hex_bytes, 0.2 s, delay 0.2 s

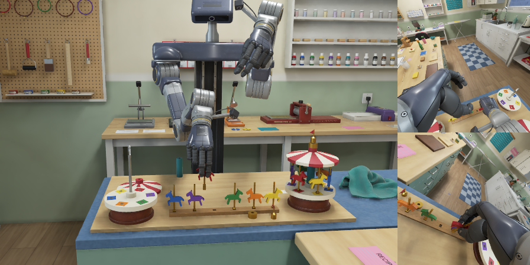R 20 334 1005, -3 100 -6, -1 -6 -100, 3, tips 15 38 124, 24 55 126, 6 56 125, -10 41 58, -21 40 52. L 117 36 1025, -50 87 -5, -10 0 99, 47, tips 15 -16 125, 24 -78 125, 7 -78 125, -10 -41 66, -21 -39 60. Base. Camera 470, 0 21 98, 100 -1 0

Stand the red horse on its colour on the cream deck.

5BD7D27AA8167F58D0FFF8008008007FE7EF7FC8008008007FB80E7F2800800800800800800800800800822800800800800800800800800800800800800800800800800800800
